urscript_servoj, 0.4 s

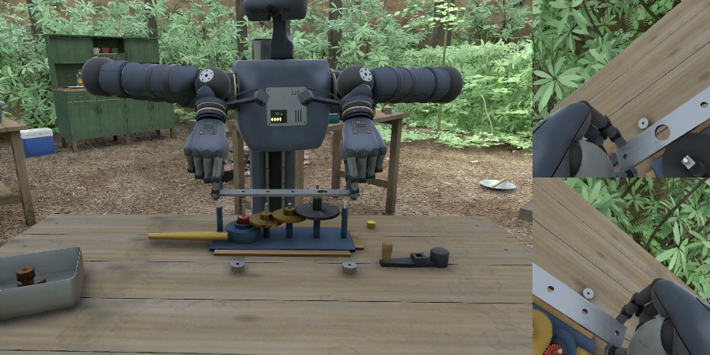R joints 106 55 -103 114 63 -75 76, 555 -239 125, 0 0 -100, 98 -21 0, 14, tips 15 27 124, 16 66 125, 6 45 63, -10 42 56, -22 42 51. L joints 94 23 -89 92 -118 73 -119, 610 16 125, 0 0 -100, -98 21 0, 14, tips 15 -26 124, 15 -66 125, 6 -45 63, -10 -42 56, -22 -41 51. Torso joints 582. Base. Camera 1305 -274 360, -95 17 -27, 18 98 -1
servoj([1.8475, 0.9633, -1.7891, 1.9982, 1.0910, -1.3146, 1.3232]) # right
rq_move(218) # right
set_thumb([0.015, 0.027, 0.124]) # right
set_index([0.016, 0.066, 0.125]) # right
set_middle([0.006, 0.045, 0.063]) # right
set_ring([-0.010, 0.042, 0.056]) # right
set_little([-0.022, 0.042, 0.051]) # right
servoj([1.6474, 0.3968, -1.5566, 1.5996, -2.0581, 1.2744, -2.0717]) # left
rq_move(218) # left
set_thumb([0.015, -0.026, 0.124]) # left
set_index([0.015, -0.066, 0.125]) # left
set_middle([0.006, -0.045, 0.063]) # left
set_ring([-0.010, -0.042, 0.056]) # left
set_little([-0.022, -0.041, 0.051]) # left
set_torso([0.582])
set_base([0.000, 0.000, 0.0000])

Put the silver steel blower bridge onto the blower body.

servoj([1.8844, 1.0183, -1.7563, 2.1218, 1.1266, -1.3931, 1.3563]) # right
rq_move(255) # right
set_thumb([0.016, 0.042, 0.120]) # right
set_index([0.018, 0.051, 0.121]) # right
set_little([-0.022, 0.042, 0.050]) # right
servoj([1.6818, 0.4409, -1.5385, 1.7432, -2.0358, 1.3484, -1.9946]) # left
rq_move(255) # left
set_thumb([0.016, -0.041, 0.120]) # left
set_index([0.017, -0.051, 0.121]) # left
set_ring([-0.011, -0.042, 0.056]) # left
set_little([-0.022, -0.041, 0.052]) # left
set_base([0.000, 0.000, -0.0002])
